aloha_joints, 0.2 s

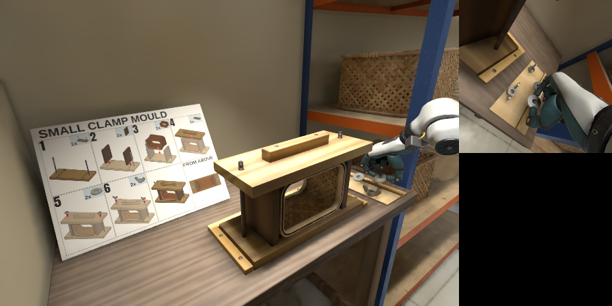R joints -14 49 81 25 -38 29, 354 -599 37, -5 -13 -99, 93 -38 0, 16, tips 17 22 107, 18 63 109, 6 44 64, -10 41 57, -22 41 52. Torso joints 436. Base. Camera 415 145 379, 47 -81 -36, -87 -48 -6
[-0.247, 0.851, 1.420, 0.430, -0.666, 0.501, 0.17, 0.017, 0.022, 0.107, 0.018, 0.063, 0.109, 0.006, 0.044, 0.064, -0.010, 0.041, 0.057, -0.022, 0.041, 0.052, 0.436, 0.000, 0.000, 0.000]

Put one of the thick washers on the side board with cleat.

[-0.284, 0.906, 1.477, 0.451, -0.682, 0.561, 0.01, 0.017, 0.024, 0.106, 0.019, 0.058, 0.106, 0.006, 0.044, 0.064, -0.011, 0.042, 0.057, -0.021, 0.040, 0.053, 0.436, 0.000, 0.000, 0.000]
